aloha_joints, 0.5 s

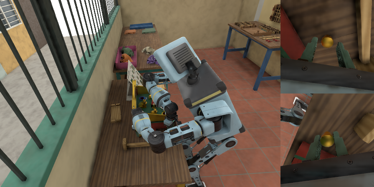R joints 124 -2 -103 120 -93 76 -13, 268 58 86, 0 0 -100, 71 71 0, 29. L joints 108 17 -91 90 -101 86 43, 503 34 48, -1 0 -100, 51 86 0, 44. Torso joints 378. Base. Camera 441 932 1065, 2 -81 -58, -100 3 -8
[1.881, 0.292, -1.587, 1.569, -1.756, 1.501, 0.755, 0.40, 2.166, -0.039, -1.805, 2.100, -1.619, 1.324, -0.219, 0.26, 0.378, 0.000, 0.000, 0.000]

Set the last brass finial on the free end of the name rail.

[1.845, 0.286, -1.608, 1.547, -1.790, 1.467, 0.745, 0.40, 2.167, -0.039, -1.804, 2.100, -1.618, 1.325, -0.219, 0.00, 0.378, 0.000, 0.000, 0.000]
